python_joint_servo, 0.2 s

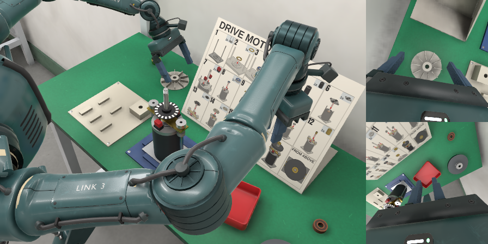R joints 109 34 -98 68 -76 99 -147, 559 -240 1046, -1 0 -100, 2 -100 0, 26. L joints 91 50 -110 77 -62 48 -46, 579 247 849, 24 -45 -86, -88 -48 1, 109. Torso joints 346. Base. Camera 186 -603 1587, 30 62 -73, 90 -43 0
right.servo_j([1.900, 0.600, -1.707, 1.190, -1.334, 1.727, -2.570])
right.gripper.move(0.026)
left.servo_j([1.592, 0.866, -1.915, 1.352, -1.075, 0.840, -0.804])
left.gripper.move(0.109)
torso.move(0.346)
base.move(0.000, 0.000, 0.000)

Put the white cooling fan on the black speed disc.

left.servo_j([1.584, 0.895, -1.925, 1.388, -1.091, 0.815, -0.794])
